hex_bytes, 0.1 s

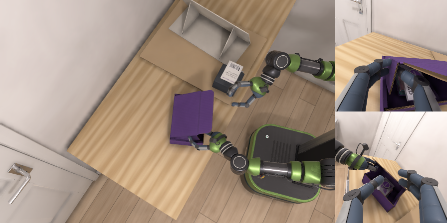R 269 1090 443, -91 20 -37, -42 -55 72, 30, tips 0 -24 145, 12 23 146, -12 23 146. L 104 1217 310, -90 33 29, 26 -12 96, 0, tips 0 7 144, 12 -7 145, -12 -11 146. Base. Camera 2144, 0 94 33, 100 0 0

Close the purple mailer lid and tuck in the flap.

7EF8288618D282C6BFC16800800800800800800800800800800800800800800800FFF800800800800800800800800800800800800
